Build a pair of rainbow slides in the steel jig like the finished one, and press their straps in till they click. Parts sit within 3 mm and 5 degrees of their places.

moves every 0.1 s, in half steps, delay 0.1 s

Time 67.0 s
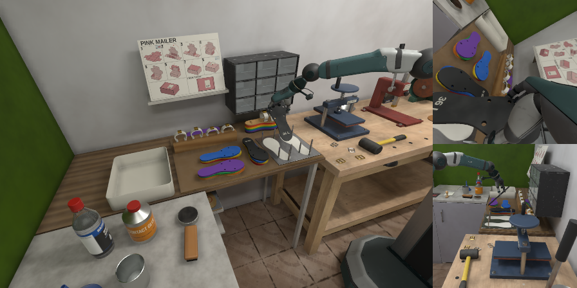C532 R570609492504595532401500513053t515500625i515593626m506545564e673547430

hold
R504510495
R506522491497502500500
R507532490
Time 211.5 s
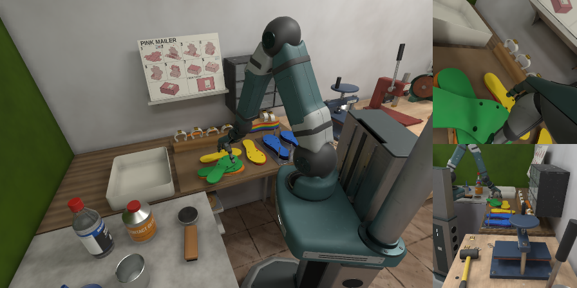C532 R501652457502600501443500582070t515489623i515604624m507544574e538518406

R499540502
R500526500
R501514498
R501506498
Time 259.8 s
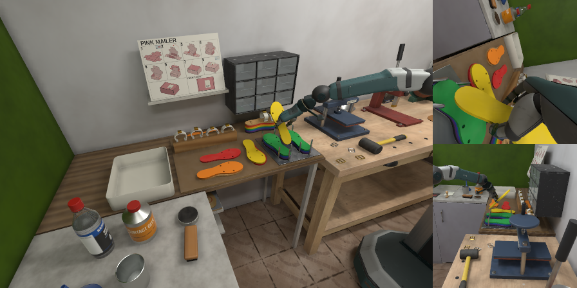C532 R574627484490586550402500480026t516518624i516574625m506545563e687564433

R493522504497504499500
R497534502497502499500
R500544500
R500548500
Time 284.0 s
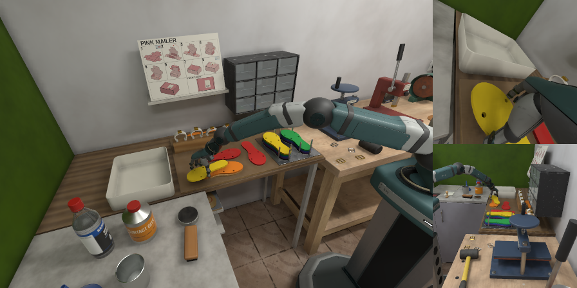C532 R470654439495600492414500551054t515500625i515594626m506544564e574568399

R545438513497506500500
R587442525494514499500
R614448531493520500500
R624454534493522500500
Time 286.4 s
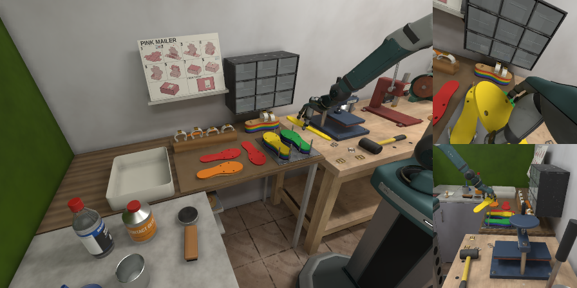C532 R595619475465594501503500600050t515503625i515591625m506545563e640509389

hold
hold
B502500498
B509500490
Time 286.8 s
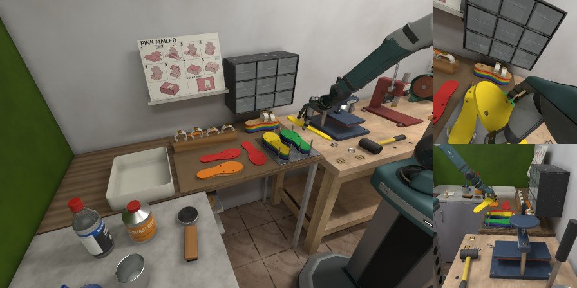C532 R595619476466594501503500600050t515503625i515591625m506545563e640509389

B518500478
B528499466
R497502500t501511500i501489500 B537499455
B545498447
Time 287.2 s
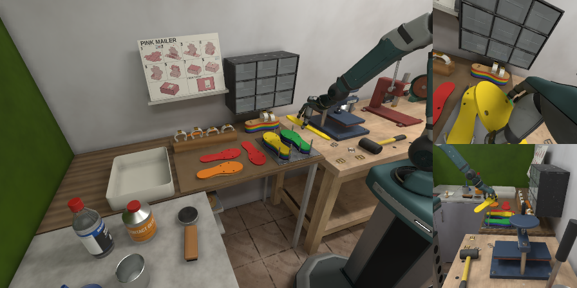C532 R595619479466594503510500599049t515503625i515591625m506545563e631509389

R500500500 B551497439
B557496431
B562496427
R500500503500502500500 B565495424
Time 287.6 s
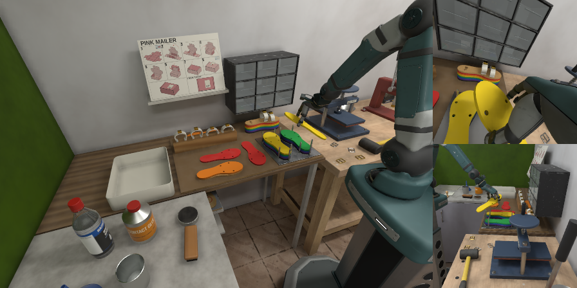C532 R595619486467594510529500596049t515504624i515590625m506545563e612509391

B567495422
B567495421
B566495423
B563495425
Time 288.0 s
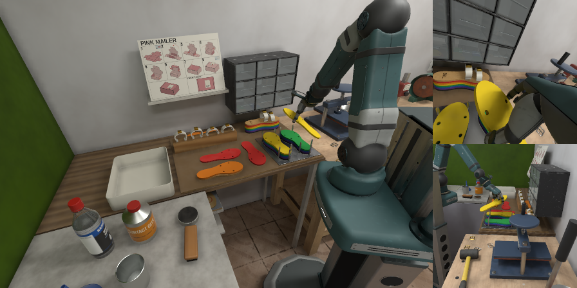C532 R595619496470594518551500586048t516504624i515590625m506545563e590509399

R502502501500500500500 B560496431
B554496438
R501500498 B548497445
B540498453
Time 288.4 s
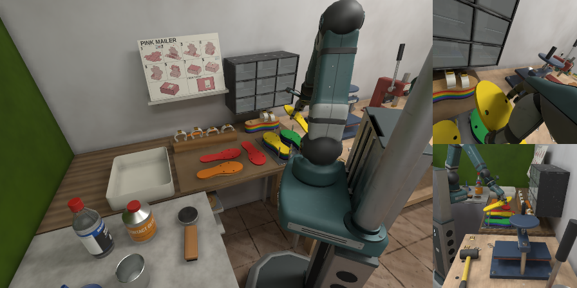C532 R598620503475594523568500573048t516504624i515590625m506545563e574509409

B531498464
R502500500 B522499473
B513499486
R500498500
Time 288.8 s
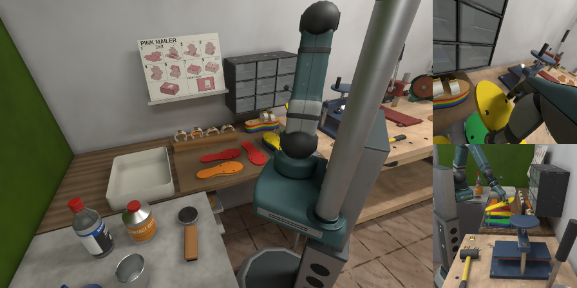C532 R599620507477594526575500567048t516504624i515590625m506545563e567509415

R500498498
hold
hold
hold
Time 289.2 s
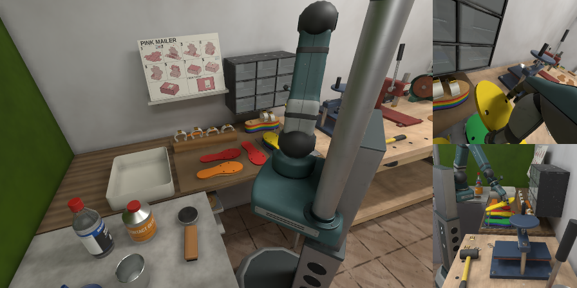C532 R599619507477594526575500566048t516504624i515590625m506545563e567509415

hold
hold
hold
hold
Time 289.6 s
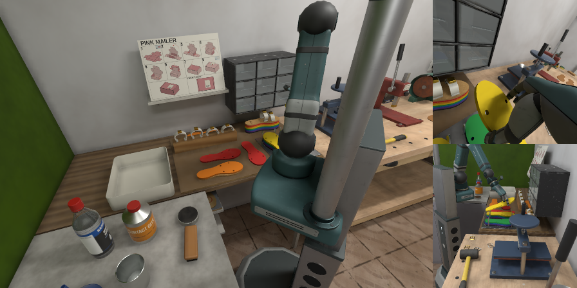C532 R599619507477594526575500566048t516504624i515590625m506545563e567509415

R502514500498498498500
R504530502498496498500
R506544505496496498500
R504548504496496498500
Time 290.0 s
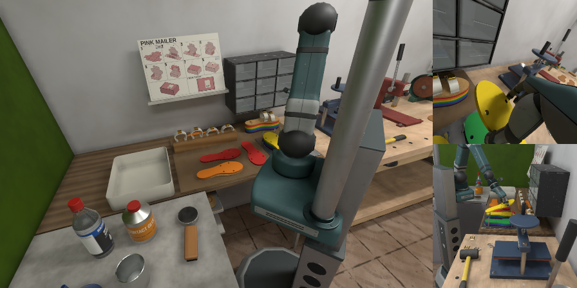C532 R600625508478595524574500568048t516504624i515589625m506545563e569511419

R502544502
R502538500500498498500
R500546498
R500556500
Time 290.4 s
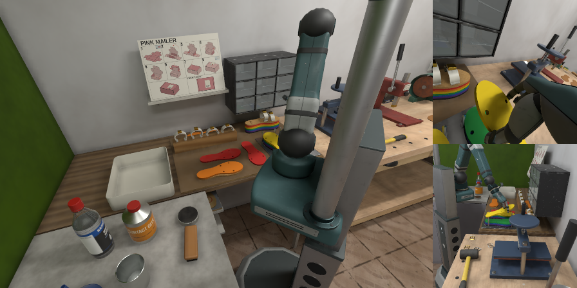C532 R600635508479595523572500569048t516504624i515590625m506545563e572514427

R498554504502504502500
R497548506504506504500
R498554504504504502500
R498560502
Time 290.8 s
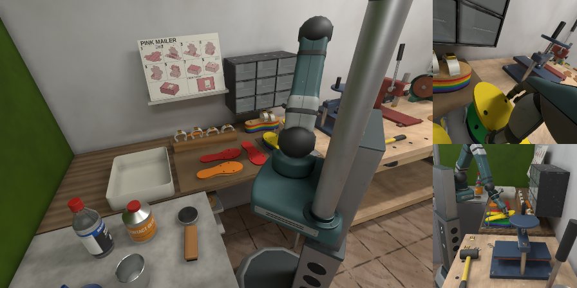C532 R600646509477594525574500567048t516504624i515590625m506545563e576520436

R500552502502502500500
R500536500t500508500i500493500
R500516498500500500500t500503500i500498500
R498506498t500499500i500501500
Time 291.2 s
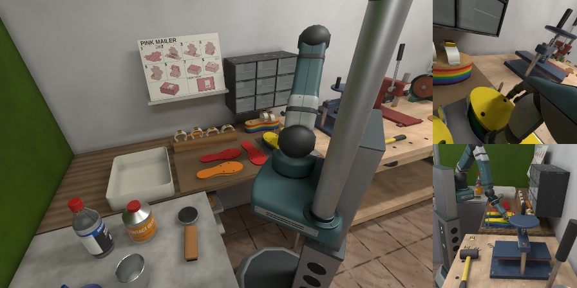C532 R600654509477594526574499567048t515504624i515590625m506545563e579525442

Rt500496500i500503500
Rt500495500i500505500
Rt500485499i500515499m500499505
Rt500488499i500514498m500498507
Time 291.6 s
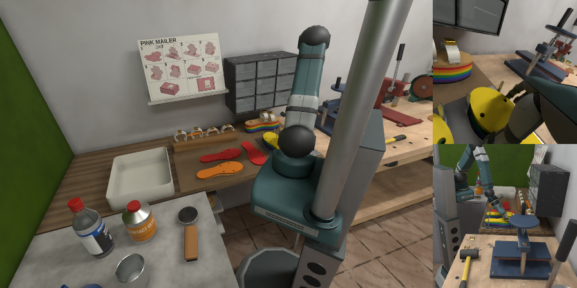C532 R600654509477594526574500567060t515496624i515598625m506544564e579525442

Rt500493499i500511497m500499507
Ri500501500m500500506
Ri500499500
Rm500500503
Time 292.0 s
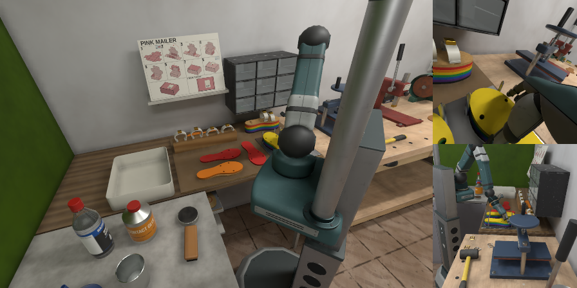C532 R600655509477594526574500567070t515489623i515605624m506543573e579525442

hold
hold
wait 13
R500482500
R496464500500498500500
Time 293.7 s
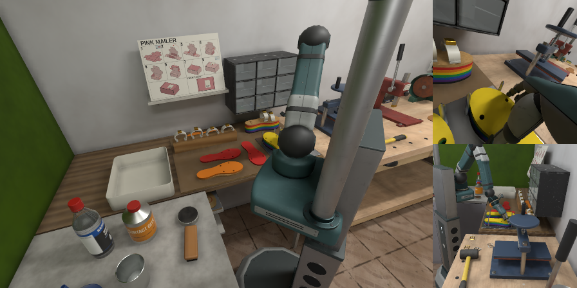C532 R599654509477594526574500567070t515489623i515604624m506543574e578524441

R470454501498488496500
R437454501497476492500
R403458503495464489500
R381462507496456485500
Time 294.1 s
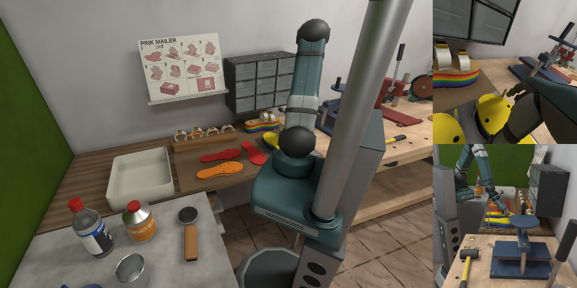C532 R591645509478595522566498575070t515489623i515604624m506543574e571518434

R370466510496450483500
R366468511496448483500
R362472513498448484500
R362474515498446484500
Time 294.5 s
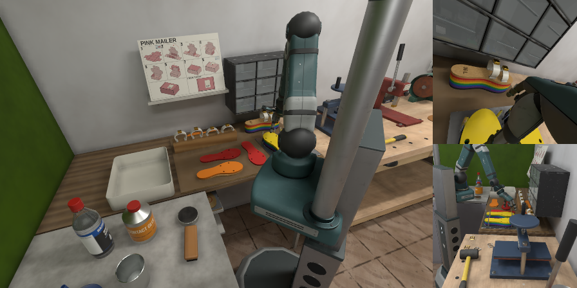C532 R565638510484598511534495594070t515489623i515604624m506543574e560514429

R359476518500448484500
R359476520500448484500
R363480523502450484500
R367482523504452486500
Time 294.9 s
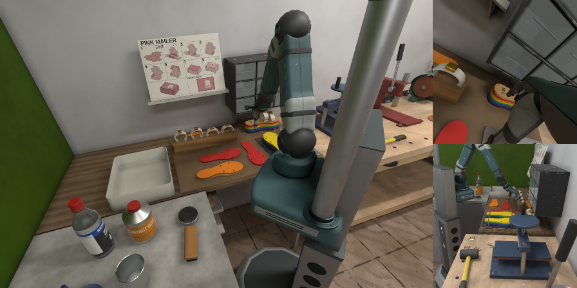C532 R538633514494600507495493600070t515489623i515604624m506543574e552514428

R366486527504454486500
R364490529504454486500
R364494531506456487500
R364496533508458487500
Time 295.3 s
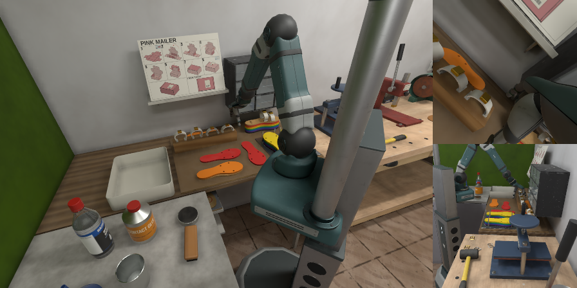C532 R511630520503600508462493592070t515489623i515604624m506543574e543517433

R363502535509460487500
R365510535509462489500
R375518534511466491500
R386524532511470491500
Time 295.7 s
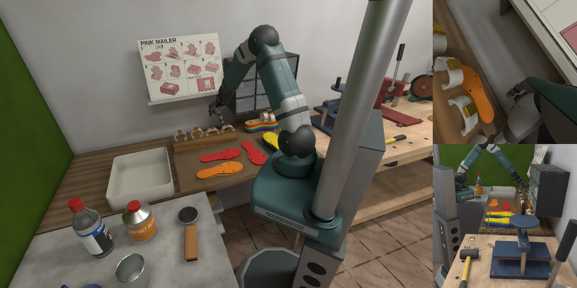C532 R484631528509598516437493577070t515489623i515604624m506543574e531525441

R390534528513472493500
R394542526515474496500
R413542523514480498500
R436536515512486499500
